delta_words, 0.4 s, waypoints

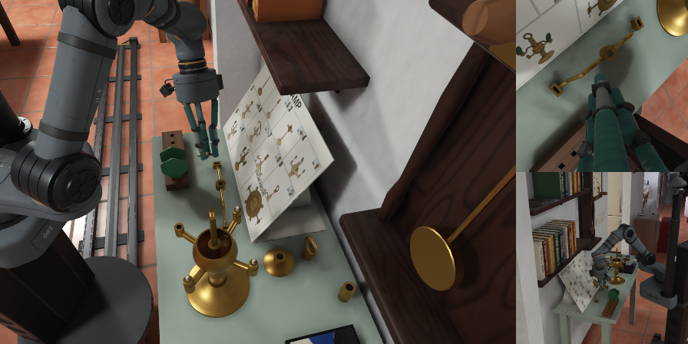R -93 615 607, 15 91 -40, 31 -42 -85, 19. Base. Camera 726, 4 75 66, 100 -5 0

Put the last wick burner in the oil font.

R right 1 up 37 near 81 tipnear 14 cw 14 tipright 16 close 4
